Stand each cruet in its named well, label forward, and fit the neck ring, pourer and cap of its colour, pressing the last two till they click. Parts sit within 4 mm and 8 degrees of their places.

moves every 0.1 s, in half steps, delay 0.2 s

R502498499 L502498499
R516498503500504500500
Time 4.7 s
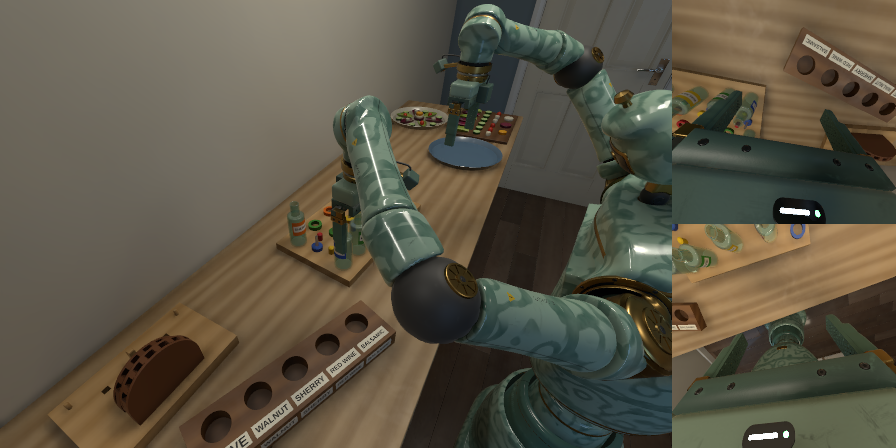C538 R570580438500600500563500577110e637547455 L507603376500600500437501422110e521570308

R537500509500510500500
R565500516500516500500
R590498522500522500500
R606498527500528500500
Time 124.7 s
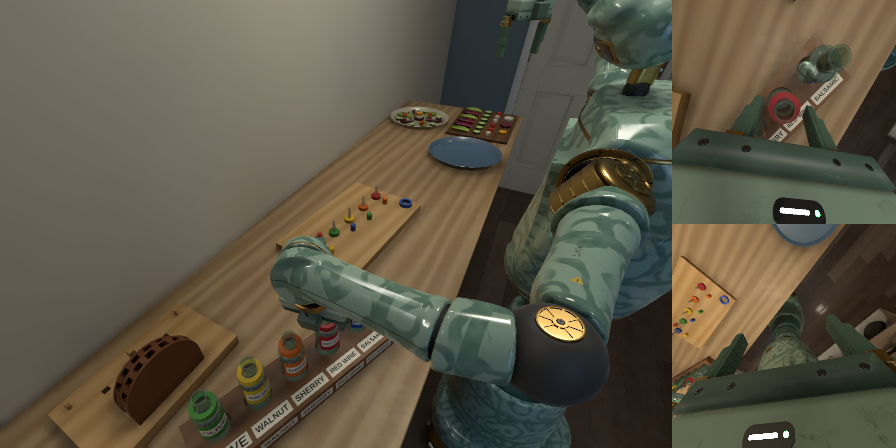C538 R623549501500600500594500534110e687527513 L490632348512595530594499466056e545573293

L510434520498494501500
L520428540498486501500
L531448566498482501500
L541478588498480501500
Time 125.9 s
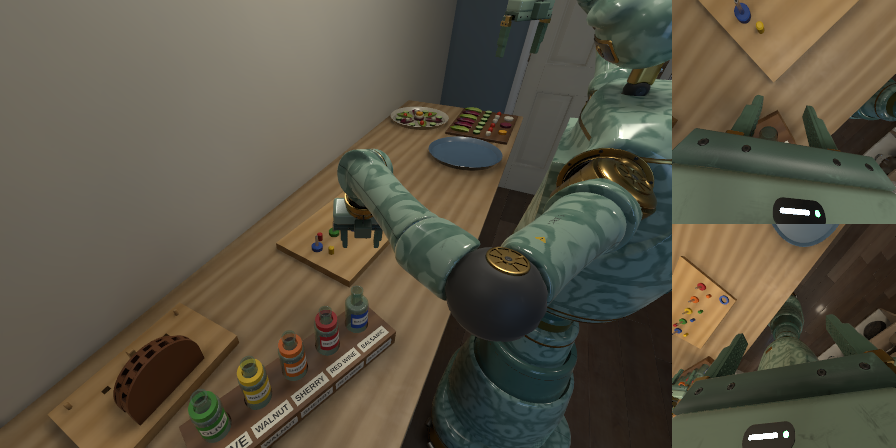C538 R623549501500600500594500534110e687527513 L510620390501596527600499498056e534564305

L550518598499484498500
L551518600499484498500
L551518600499482498500
L551518600500482500500
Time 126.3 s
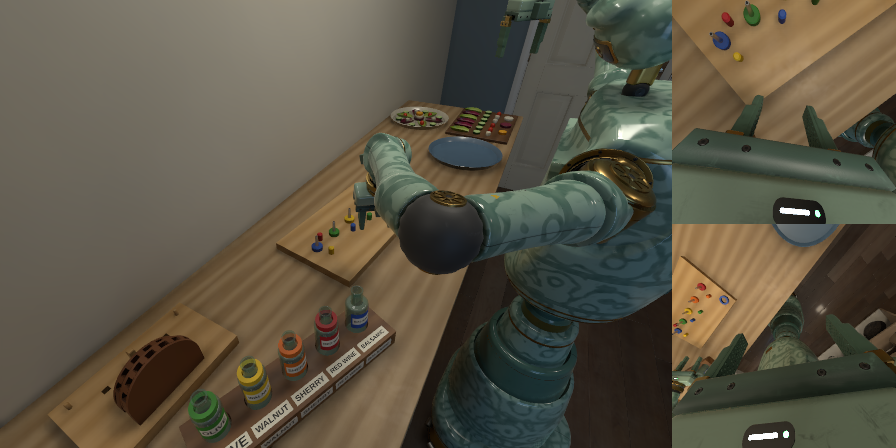C538 R623549501500600500594500534110e687527513 L522624413498597525599499512056e522558328

L550518598498482501500e483490617
L550520598498482499500
L550520598499482498500
L550520598499482498500
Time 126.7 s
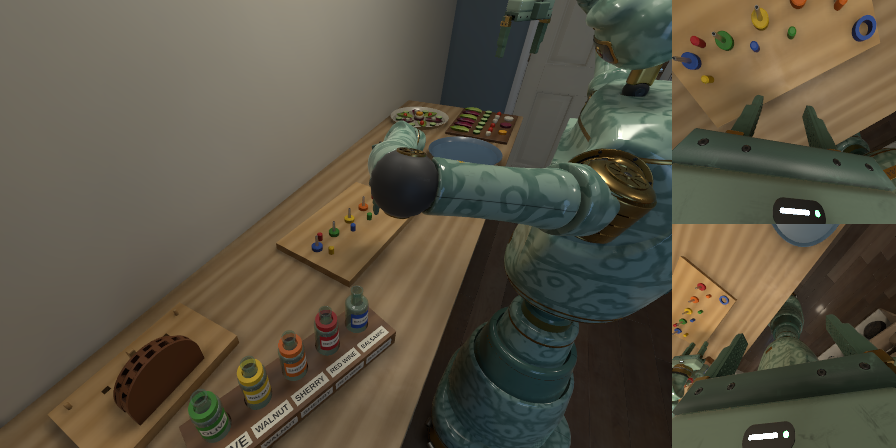C538 R623549501500600500594500534110e687527513 L531627432494597522597500524056e518557347

L548520599499482498500
L550522598498482501500
L550524598498482501500
L547526595499482498500
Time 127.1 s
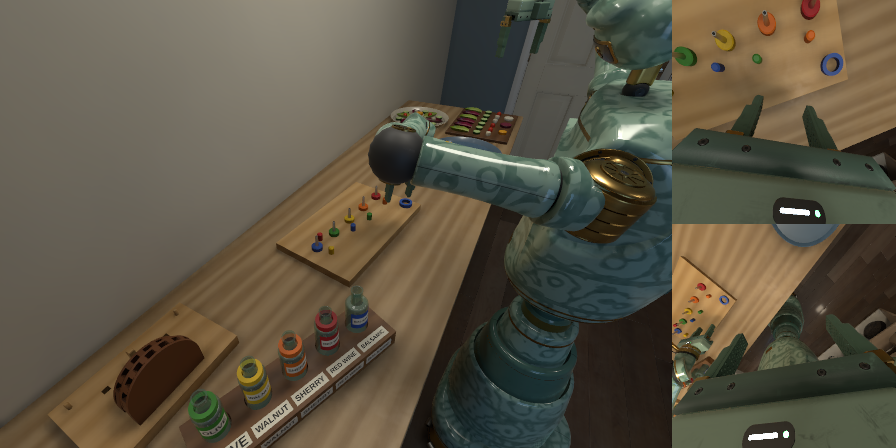C538 R623549501500600500594500534110e687527513 L541632453493598520593499537056e520559373

L543528586499484498500
L536528571500486500500
L524524549
L514520529
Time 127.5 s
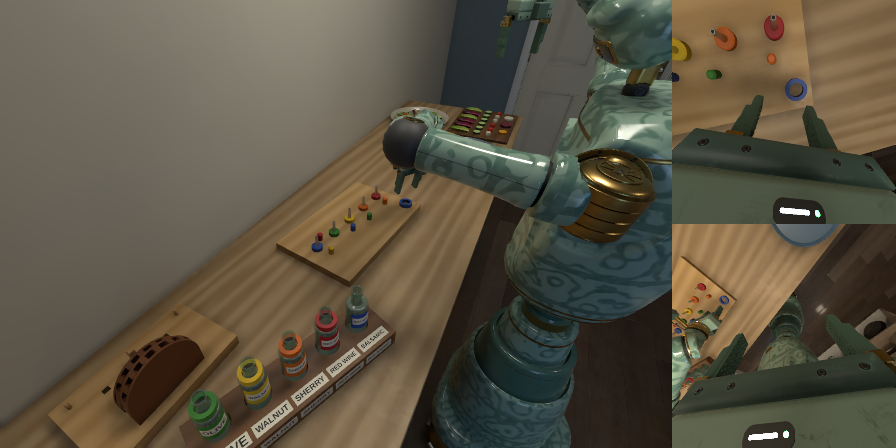C538 R623549501500600500594500534110e687527513 L552638473490598517587500550056e531565399

L504512513
L501506504
hold
hold
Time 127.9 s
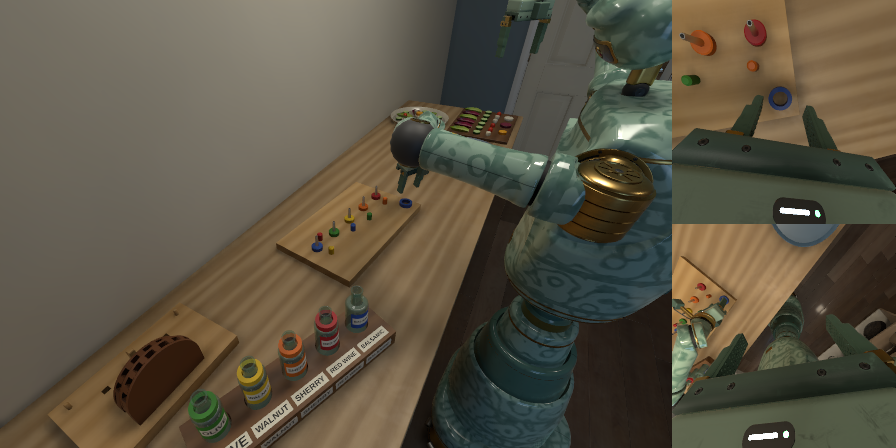C538 R623549501500600500594500534110e687527513 L554641477490598517586500550056e534567402

hold
L499518496
L498536494
L496552495
L499556496
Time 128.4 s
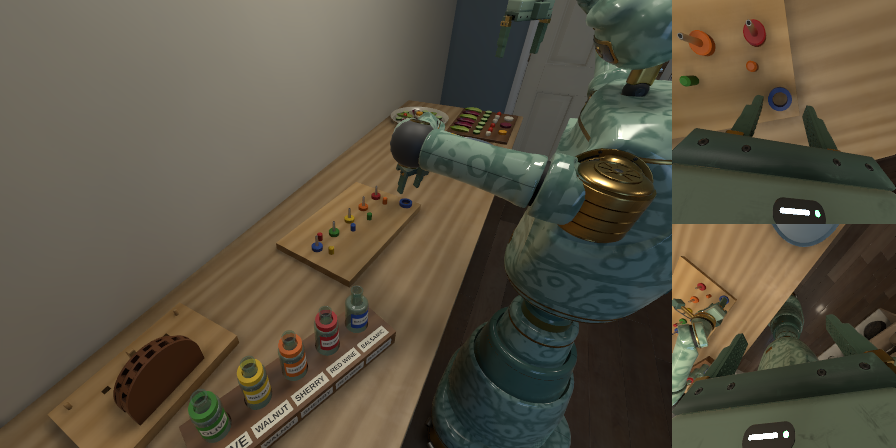C538 R623549501500600500594500534110e687527513 L554644477490598517586500550056e534570402

L499544496
L501528498500500500497
L502514499
L500506500
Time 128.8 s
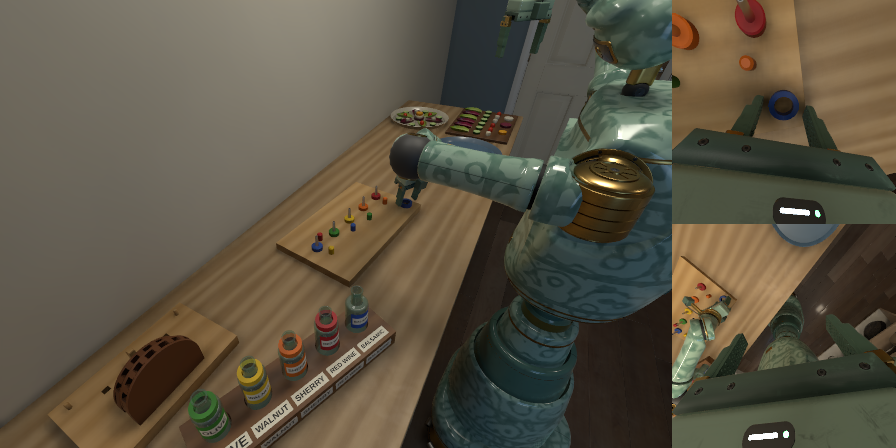C538 R623549501500600500594500534110e687527513 L553653476490598517586500550056e534575403

hold
L500500500500500500460
L500500500500500500460
L502500499500500500490
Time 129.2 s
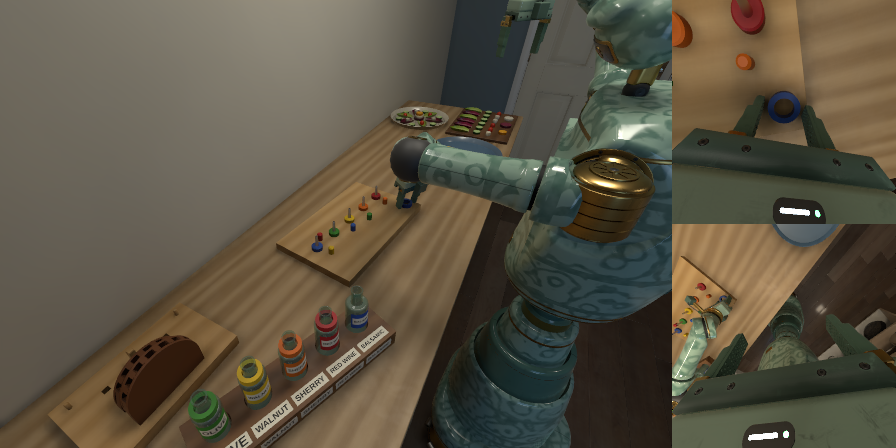C538 R623549501500600500594500534110e687527513 L553655476490598517586500550041e534577403

L500500500500500500490
L500500500500500500490
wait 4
L497482490500498500500
L492464477501494502500
